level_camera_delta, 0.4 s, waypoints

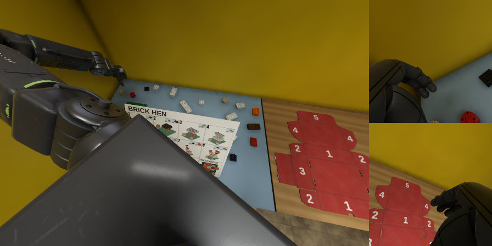R 518 223 32, 0 100 0, 65 0 76, 81, tips 13 -10 103, 18 89 104, 3 90 105, -11 90 102, -24 88 86. L -337 506 543, 4 100 0, 9 -1 -100, 48, tips 13 -9 104, 20 -69 106, 5 -70 105, -8 -34 55, -18 -33 50. Base. Head 40 61. Camera 1487, 0 88 48, 100 0 0

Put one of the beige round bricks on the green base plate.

R500500500 L435569525500437504501t500500500i500500500m500500500r500500499l500500500 B500500500 E500500
